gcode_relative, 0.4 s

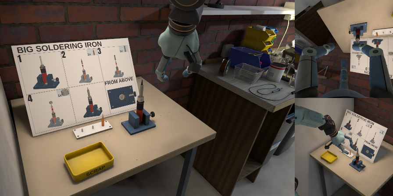R 428 29 275, 42 -26 -87, 60 80 5, 53, tips 0 -36 146, 29 17 146, -29 17 146. Base. Camera -31 351 491, 76 -42 -49, -43 -90 9

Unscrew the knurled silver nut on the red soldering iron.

G91 G1 X35.2 Y13.0 Z-8.1 A24.8 B2.1 C-32.2 S60.3
